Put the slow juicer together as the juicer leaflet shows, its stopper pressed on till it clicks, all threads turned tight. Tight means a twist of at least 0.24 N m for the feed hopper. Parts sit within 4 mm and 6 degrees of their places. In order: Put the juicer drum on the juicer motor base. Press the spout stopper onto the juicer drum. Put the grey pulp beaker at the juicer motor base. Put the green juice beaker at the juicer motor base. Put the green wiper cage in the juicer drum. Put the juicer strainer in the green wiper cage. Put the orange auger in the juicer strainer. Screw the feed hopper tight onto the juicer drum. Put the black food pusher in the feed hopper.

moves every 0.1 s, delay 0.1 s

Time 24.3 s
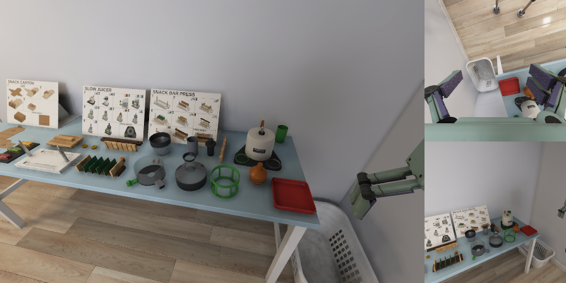C536 R575570285500600500411500545120e582552206

hold
B504502500
B513509500
B525517500
B535525500
B544531500
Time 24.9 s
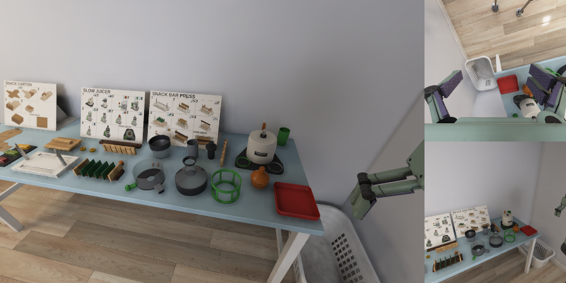C535 R575570285500600500411500545120e583552203

B548533499
B550534499
B547532500
B540528500
B529521500
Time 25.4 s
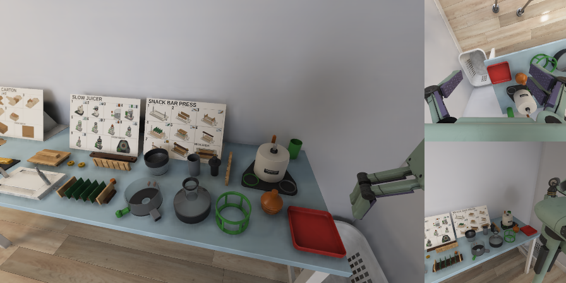C536 R575570285500600500411500545120e583552202

B518513500
hold
hold
hold
hold
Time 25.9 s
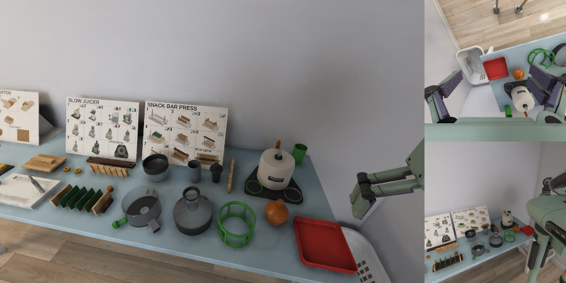C536 R575570285500600500411500545120e582552206

hold
hold
hold
R489503504
R477507508
R467510512499503500500
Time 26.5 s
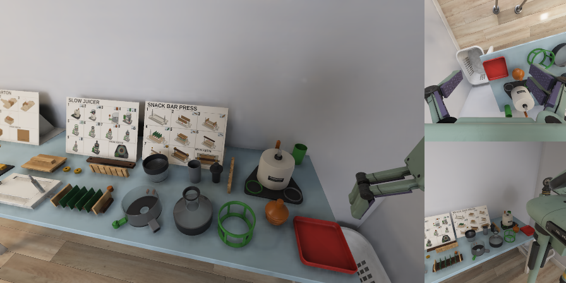C536 R573571286500600500411500545120e582551206

R462511514499506501460e503492515
R460512514498511502460e507496523
R461512514497516503460e511500529
R461512514496518503460e512501532
R460512514497518504460e507496530
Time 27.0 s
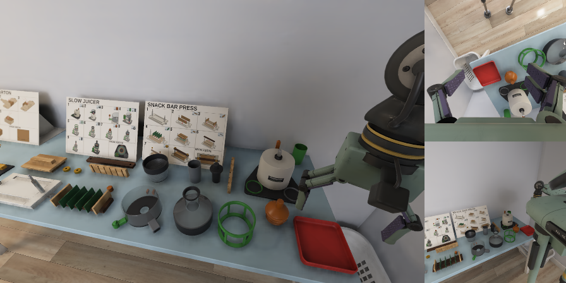C536 R554577292498600497419501558110e585548216

R460512514497518504460e505496529
R461512514497518504460e506499531
R461512514498518504460e504499530
R461512515498519505460e504500531
R460511514498519505467e505505535
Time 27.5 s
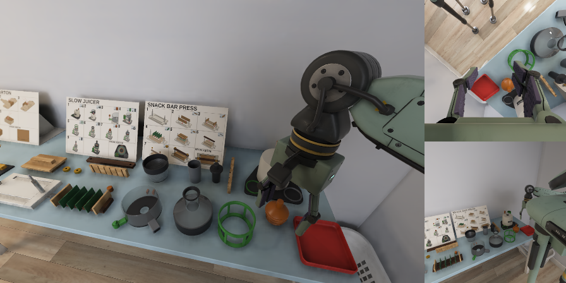C536 R533583300491599493443501582065e588546232

R461511514498518505500e506510537
R461512515499518505500e505512538
R460512515499518505500e504513539
R461512514500518505500e501513538
R461511514500518505500e500514537
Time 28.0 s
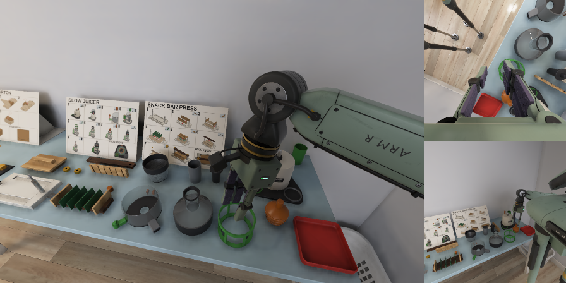C536 R512590308481598494474501596032e590550253

R460511515500519506500e496510535
R461512515500518506500e493506532
R462512515501518505500e491503531
R461511515501518505500e489503532
R461511515502518505500e488506534
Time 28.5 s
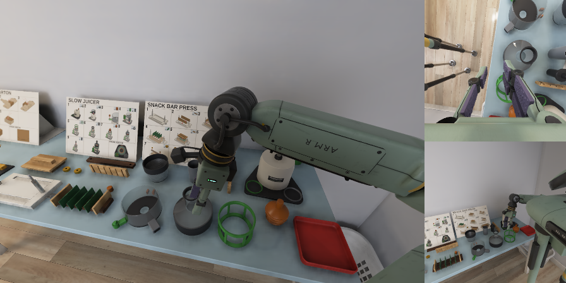C536 R491596315472596501507501600032e586553272

R461512515502519505500e486508535
R462511516502518505500e484503532
R461511516503518505500e480503534
R461511516503519505500e477506536
R460511515503519505500e473502535
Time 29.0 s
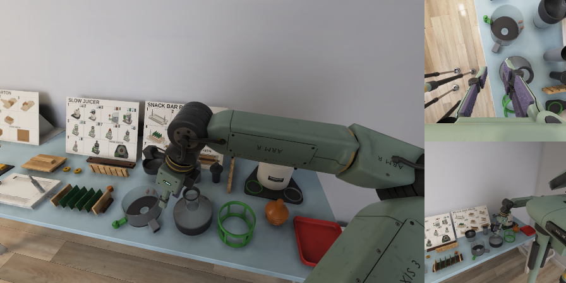C536 R470602323467593514539500592032e577554291

R461511516503518505500e469501534
R461511516504518504500e465507537
R461512516504519504500e461507536
R461511516504519504500e457507534
R461511516505519504500e454507532
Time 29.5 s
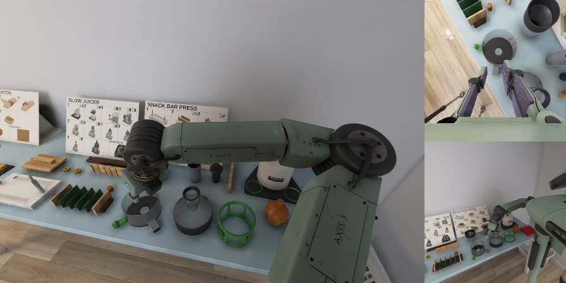C536 R449609331468590530568500573032e559557310

R462511516505518503500e452500526
R462512515505518503500e449499522
R463513515505518503500e448511522
R467516514505517502500e451514519
R474518512504515501500
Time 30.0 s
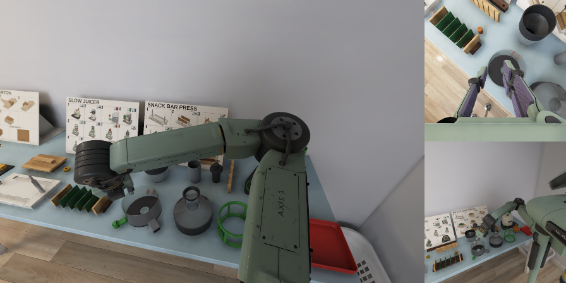C536 R428615339476585546588500547032e533560325

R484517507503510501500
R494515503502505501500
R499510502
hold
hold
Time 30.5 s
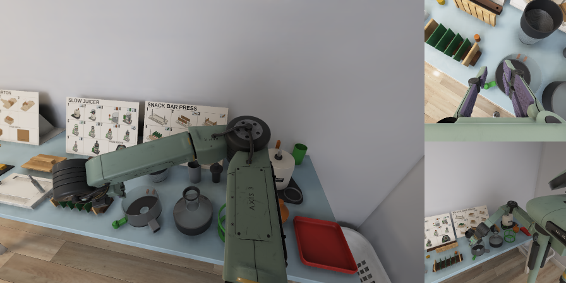C536 R421623342482583553595500532032e520563329

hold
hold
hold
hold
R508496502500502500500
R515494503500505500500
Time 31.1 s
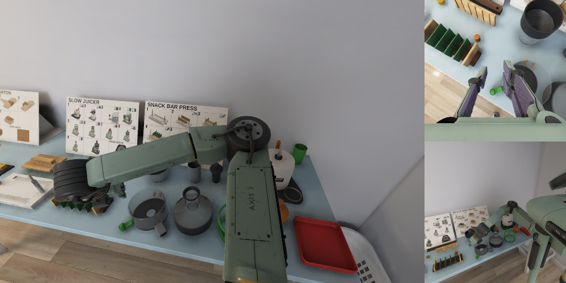C536 R421623342482583553595500532032e520563329

R517498503500510500500
R514505502499513500500
R508510501499510499500
R504512501500505499500
R501508500
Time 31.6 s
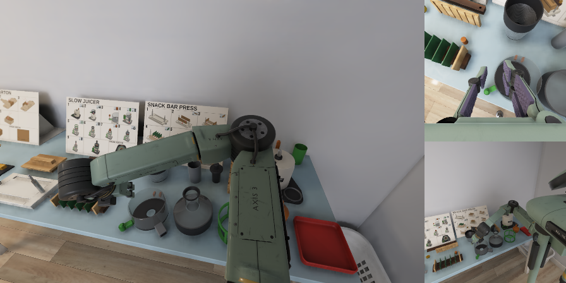C536 R428624344491584554599500517032e522562328

hold
hold
hold
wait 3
R499511500500500500492
R499522500
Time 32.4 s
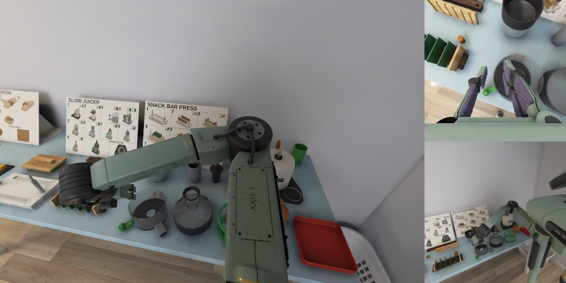C536 R428626344492583555599500516032e521563329

R499527500
R499527500
R500522500
R500516500500500500476
R500509500
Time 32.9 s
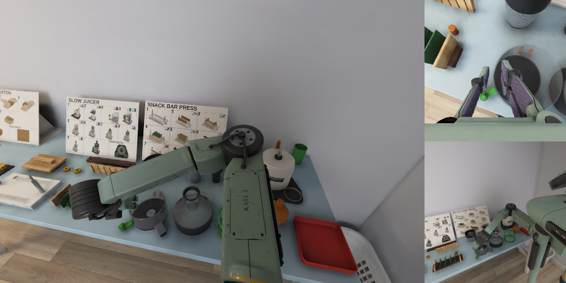C536 R428640344492583554599500515023e519570331

R500505500
hold
hold
R500490500
R500477500500500500500
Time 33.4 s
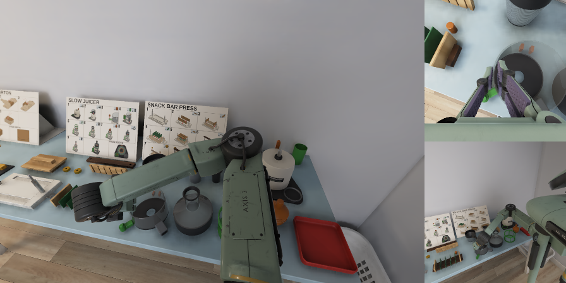C536 R428641344491584554599500516009e519571331

R500462500
R500453500
R501448500500501499500
R502448500
R509448502500501500500
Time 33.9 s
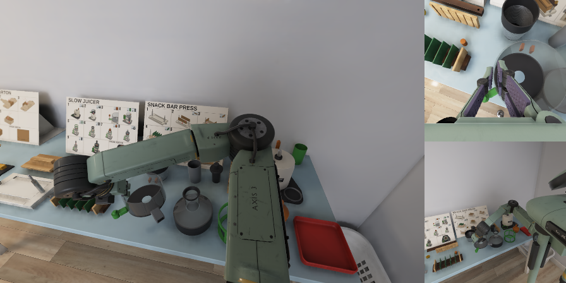C536 R428619344492584554599500515008e521562328

R518452504501502500500
R532463506
R543475508500501499500
R551487509500501499500
R552495509500502499500
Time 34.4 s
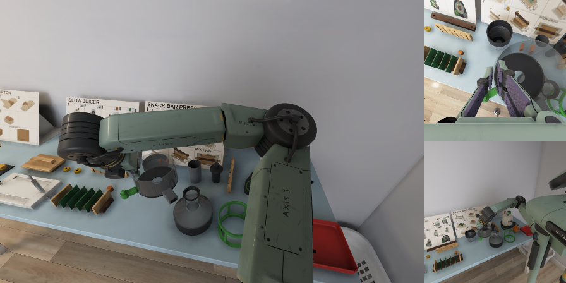C536 R443599346492583555599501513008e535553322

R554498509
R553499509500502499500
R554499510
R552498509500502499500
R552498509e540517470
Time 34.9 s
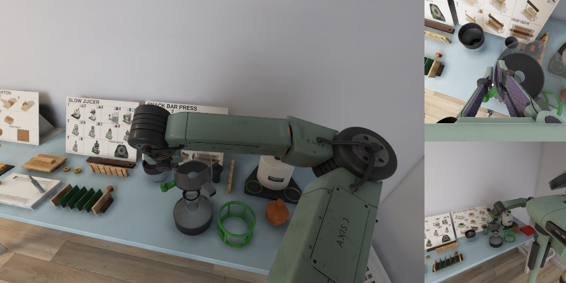C536 R472598351494583555599501511008e562558309

R553498509500502499500
R553498509
R553498509500502499500
R553498509
R552498509500502500500
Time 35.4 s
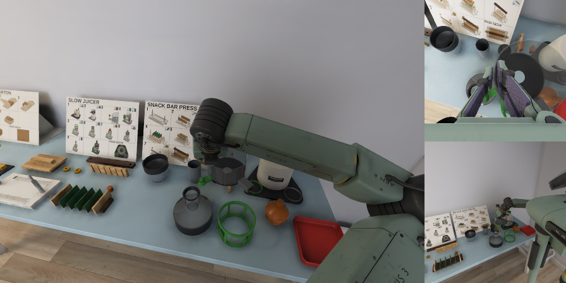C536 R501597356495583555600500508008e583568290

R553498509
R553498509499502499500
R552498508
R551497509500502499500e511515475
R552497509
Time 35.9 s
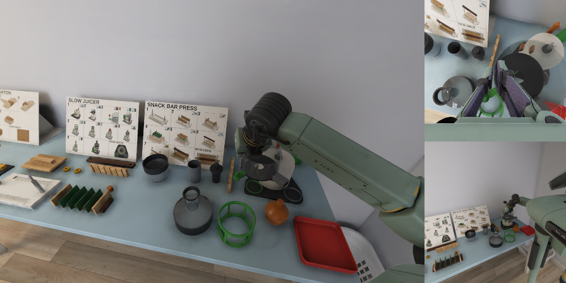C536 R529596361497584555600500506008e593577272

R547498508500502499500
R542498507
R533498505
R526498504
R518499503
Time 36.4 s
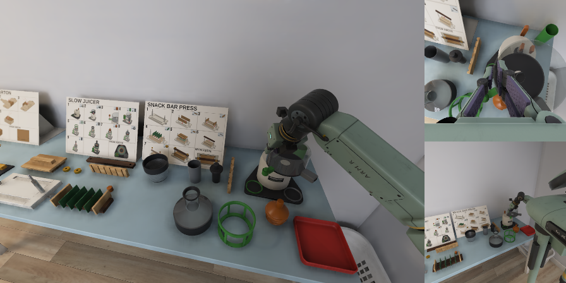C536 R552595364498584555600500504008e596583262

R509499502
hold
hold
hold
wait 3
R499500513500501500500
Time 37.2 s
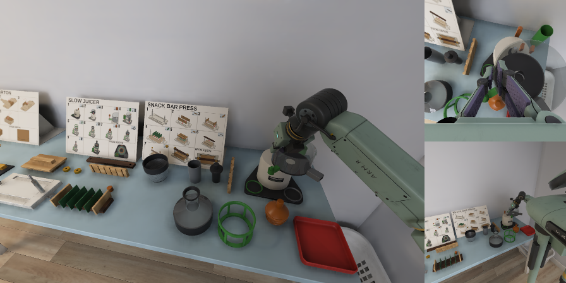C536 R555595365498584555600500503008e597583261

R499500527500502500500
R498501536500502500500
R498501538501502500500
R498501533
R498503528501502499500
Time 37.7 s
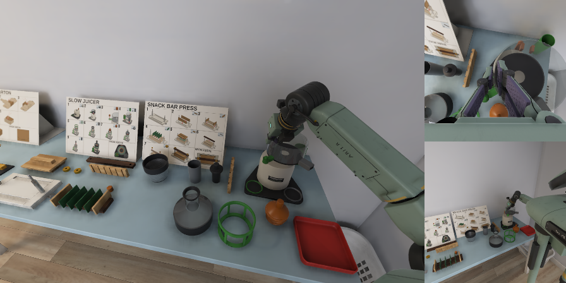C536 R555596381499584555600501501008e594581272

R499506519
R500509511501501500500
R500512504
R500514501
R500516500
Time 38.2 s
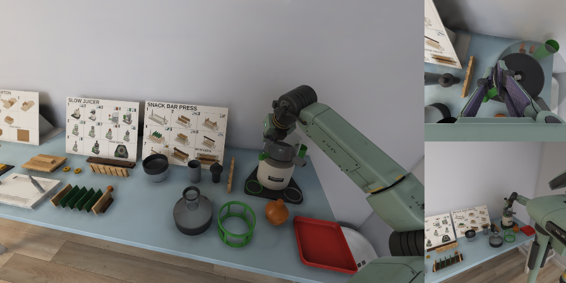C536 R554601388499583556600502499008e591582278

R500517499
R500515499
R500511499
R500506500
hold
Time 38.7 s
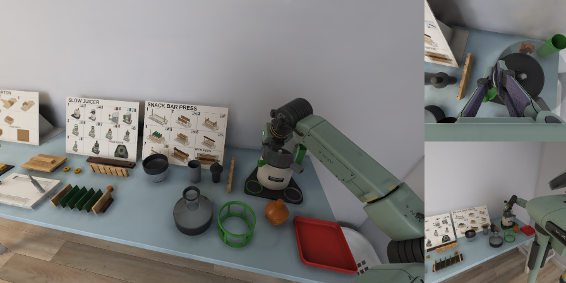C536 R554609388499583556600502499008e592587277

hold
R500501500500500500515
hold
hold
hold
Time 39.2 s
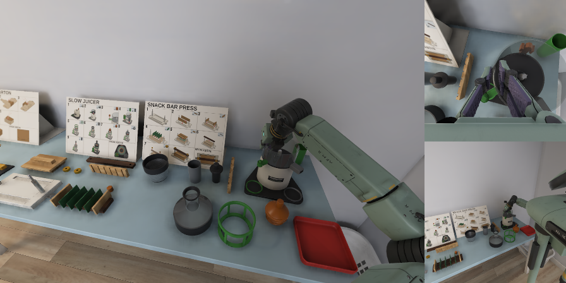C536 R554609388499583556600502499019e592587277

hold
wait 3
R500488500
R498475500e498489504
R488467499e495484510
R476467498499500500517
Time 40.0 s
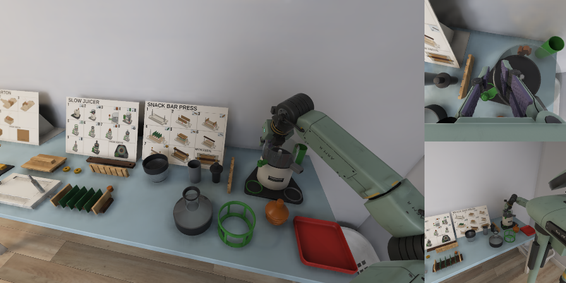C536 R554604388499583556600501499023e592584278

R462478496498499500500
R451492495498498500500
R448503495498498500500
R447507495498499500500
R446509495498499500500
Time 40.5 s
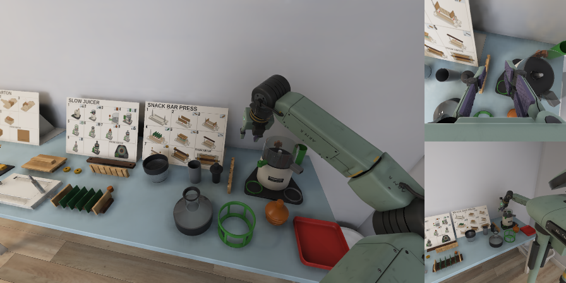C536 R533595386499584554600501501041e586576287

R446509495497498500500
R447509495497498500500
R446509495498498500500
R446508495498498500500
R447508495498498500500e470497529
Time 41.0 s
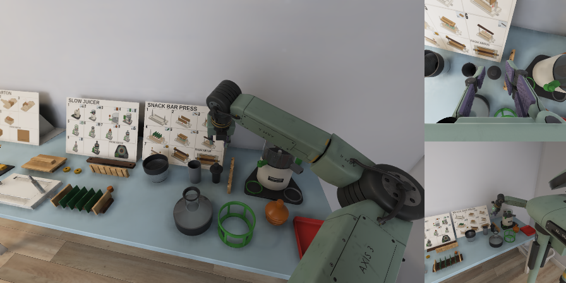C536 R504600384498587550600501503040e575572301

R445509495498498500500
R446509495498499500500
R447508495498499500500
R447508494498498500500
R446509494498498500500
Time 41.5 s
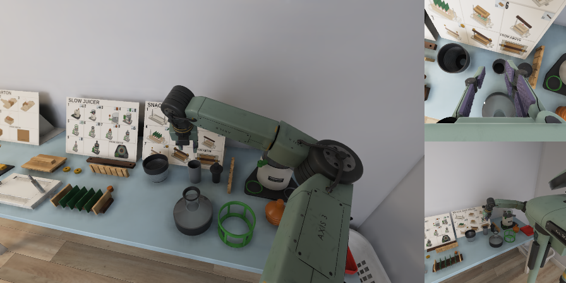C536 R475605381497589546600500505040e558569316

R447509495498498500500
R447508495498498500500
R446509494498498500500
R446508494
R447508495499498500500e454504511
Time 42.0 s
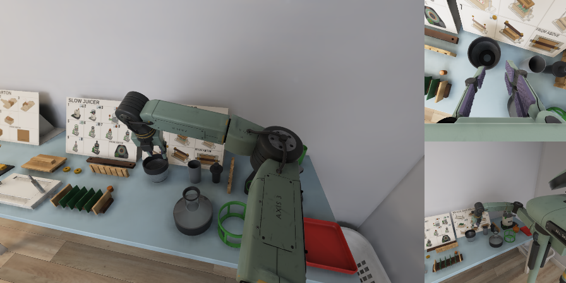C536 R446610378496591542600500509040e534568327

R447508495498498500500e452507509
R446509495498498500500
R447509495498498500500
R447509495
R448513495499499500500
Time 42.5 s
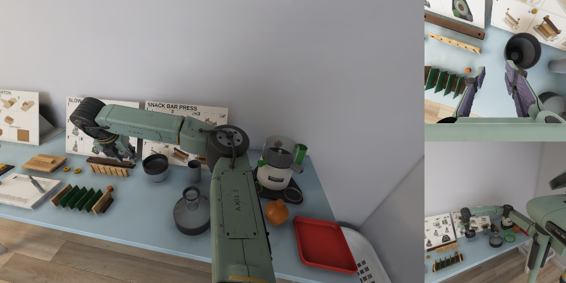C536 R417614375496592538599500512040e506570331

R450519495498498501500
R460529496498498501500
R472536498499498500500
R484539499
R493535500499499500500
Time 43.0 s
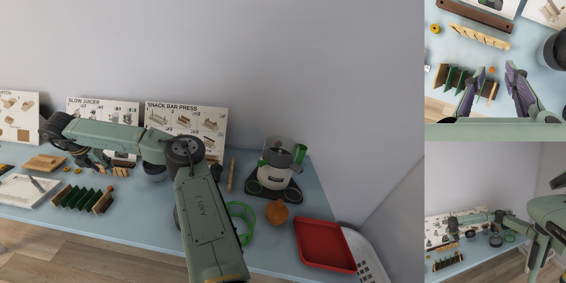C536 R394627373496594535599499514040e483577329

R499527500
R500519500
R501510500
hold
hold
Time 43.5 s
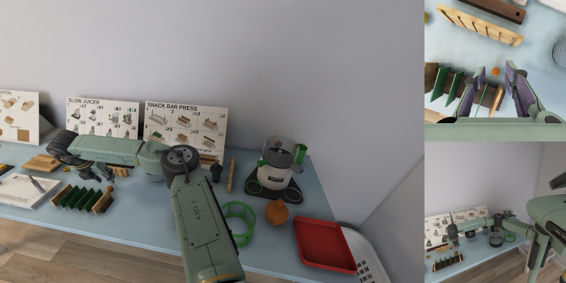C536 R392639373495594534599499515040e482583329

hold
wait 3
R500508500500500500495
R500516500
R500520499
R500518499
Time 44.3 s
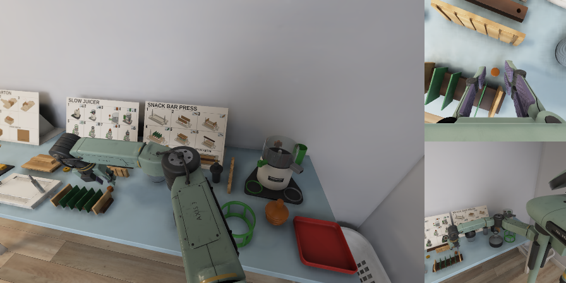C536 R392643373495594534599499515035e482585329

R500515500
R500512500500500501465
R500508500
R500504500
R500501500
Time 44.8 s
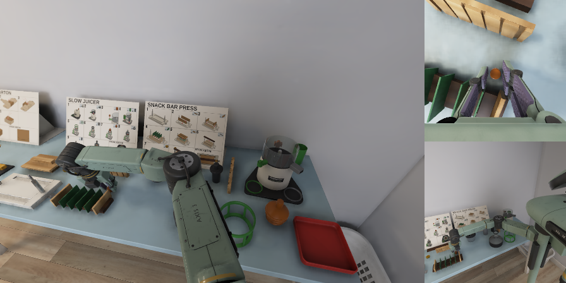C536 R392650373495594534599500515025e483588329

R500501500
hold
hold
R500489500
R500476500
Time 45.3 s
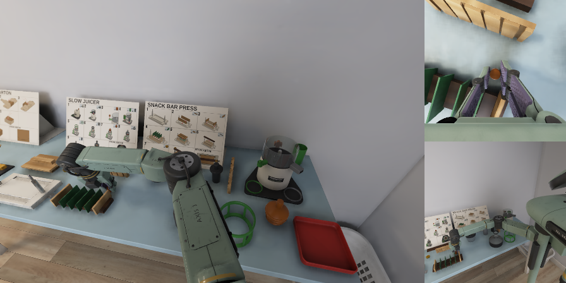C536 R392650373494594534599500515021e483589329

R500462500500501500500
R502456500500503499500
R506450500500506500500
R514452499500509500500
R528460500500510500500
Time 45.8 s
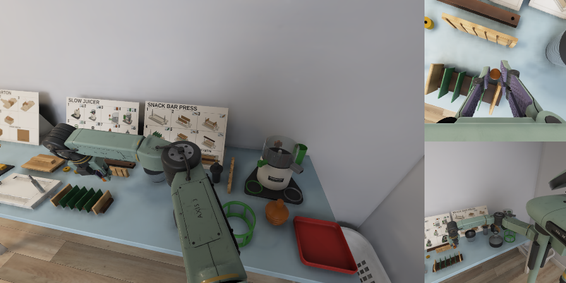C536 R393631373496594534599500511021e483578329

R541470500500510499500
R549482501499510500500e542491506
R553490501499510500500e544497506
R555496500499511499500
R555497500499511499500
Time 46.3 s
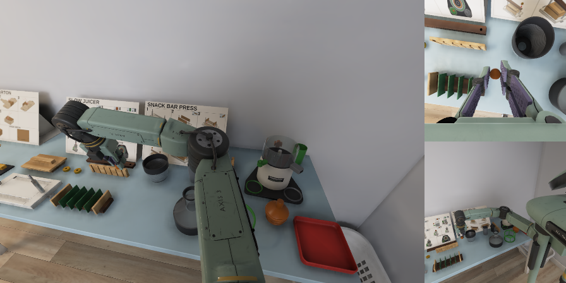C536 R414616373501594535600501493021e501571331

R555497500500510499500
R554497500500510499500
R554497500499510500500
R554497500499510500500
R555497500499511499500e543487486
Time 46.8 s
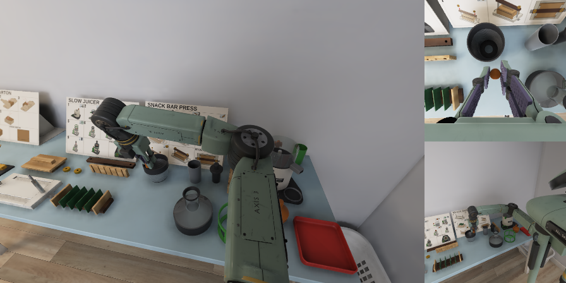C536 R443614372508594534597501474021e525569330

R554497500499511499500e540484483
R554497500499510500500
R554497500500510500500
R554496500500510499500
R554496500499510499500
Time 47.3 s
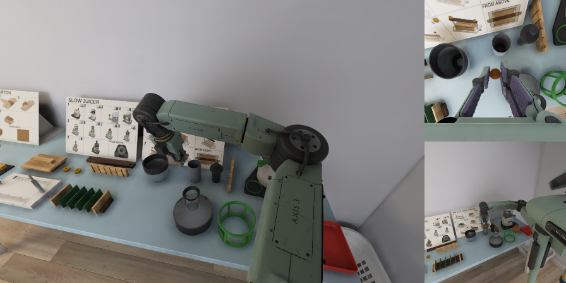C536 R473612372514594531590501456021e548564321

R554496500499510500500
R554497500500510500500
R554497500500511500500
R553496499500510500500e528502476
R553496499500510499500e526503476
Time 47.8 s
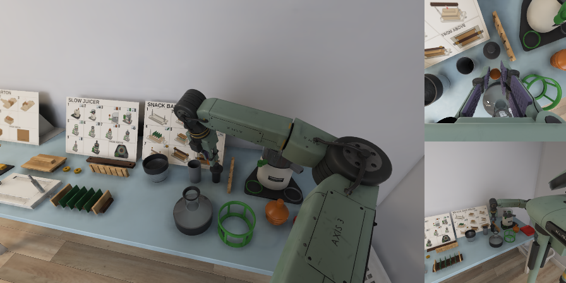C536 R502610372520594528580501440021e566564308

R554496500500510499500
R551496500500510499500
R549496500500509500500
R543497500500508500500
R535498500500506500500
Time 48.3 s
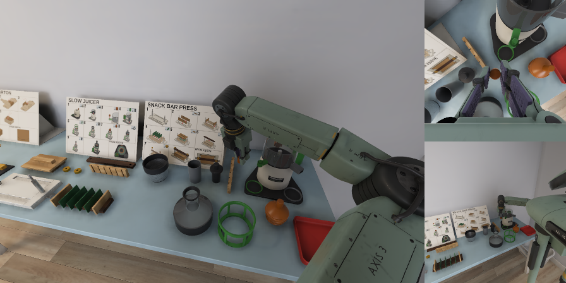C536 R530608371525594524568501427021e579565295

R525498500500504499500
R518498500
R509499500
hold
hold
